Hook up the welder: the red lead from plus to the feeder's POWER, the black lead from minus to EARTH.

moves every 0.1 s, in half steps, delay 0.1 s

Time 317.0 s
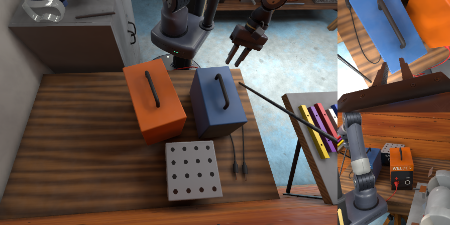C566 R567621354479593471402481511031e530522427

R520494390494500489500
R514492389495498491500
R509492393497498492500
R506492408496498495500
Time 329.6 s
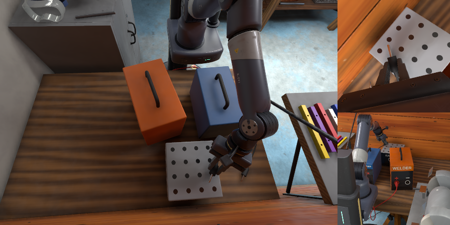C566 R540643257472587459416498554021e545553357

R449486525495498504500
R466484553504486499500
R484482582513472497500
R494482602519460495500
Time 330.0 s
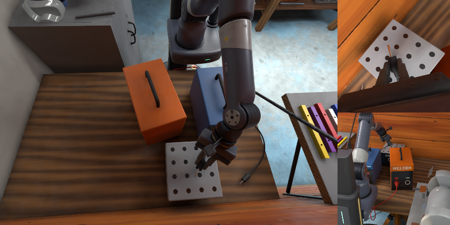C566 R530640264472586457414498550021e540547361

R502480611522456493500
R503480613521458491500
R503482616521456491500
R501484617519458492500
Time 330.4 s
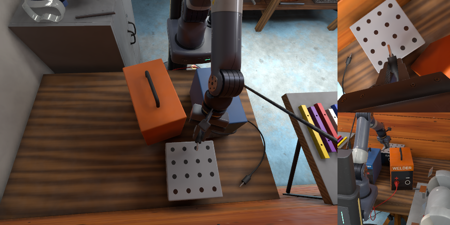C566 R530636287489592463402497521021e534533376

R493484613516462495500
R487484615513466497500
R480488613509474498500
R476492611503478498500
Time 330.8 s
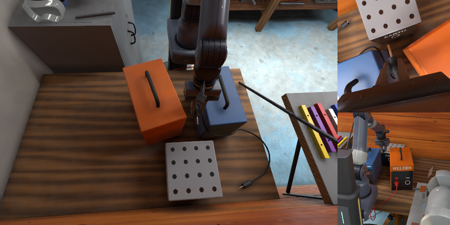C566 R528633311501595469400499494021e531524393

R474494608499480498500
R471496605499482498500
R470500603499480496500
R468506605501478492500
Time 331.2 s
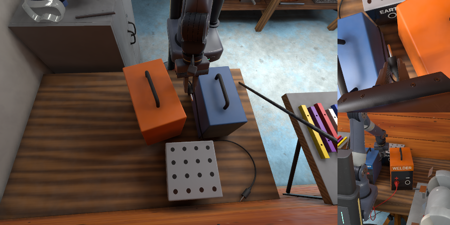C566 R522632334507595469402501480021e530519411

R467512603504472489500
R464516603509466485500
R464520600512462483500
R463522601514458479500
